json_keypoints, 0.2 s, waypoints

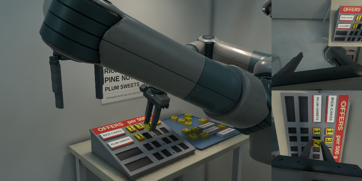R 582 8 127, 29 -5 -96, 92 -28 29, 39. L 500 419 335, 0 0 -100, 0 -100 0, 128. Base. Camera -121 850 510, 67 -72 -20, -73 -68 -2
{"right": {"points": [546.6, 13.9, 242.1, 554.5, 16.3, 118.8, 608.5, 0.0, 136.1]}, "left": {"points": [500.5, 419.1, 454.9, 500.3, 344.8, 335.1, 500.2, 492.8, 334.8]}, "base": [0.0, 0.0, 0.000]}

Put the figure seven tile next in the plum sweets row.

{"right": {"points": [550.2, 16.7, 215.5, 562.1, 15.4, 93.2, 611.9, 7.1, 109.6]}, "left": {"points": [500.5, 417.9, 455.4, 500.4, 343.8, 335.5, 500.3, 491.8, 335.3]}}
